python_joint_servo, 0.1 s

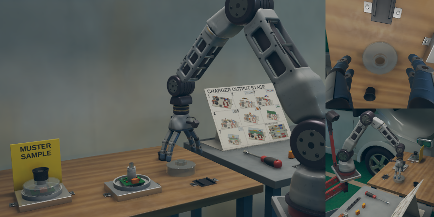R joints 44 28 108 0 44 -87, 667 -365 72, 0 0 -100, 74 67 0, 126, tips 18 -74 147, 18 74 146, -18 74 146, -18 -74 147. Torso joints 383. Base. Camera 619 946 455, 9 -98 -16, -100 -8 -2
arm.servo_j([0.773, 0.492, 1.889, 0.007, 0.761, -1.516])
arm.gripper.move(0.126)
arm.move_thumb(0.018, -0.074, 0.147)
arm.move_index(0.018, 0.074, 0.146)
arm.move_middle(-0.018, 0.074, 0.146)
arm.move_ring(-0.018, -0.074, 0.147)
torso.move(0.383)
base.move(0.000, 0.000, 0.000)

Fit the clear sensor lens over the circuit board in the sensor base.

arm.servo_j([0.772, 0.496, 1.891, 0.003, 0.755, -1.510])
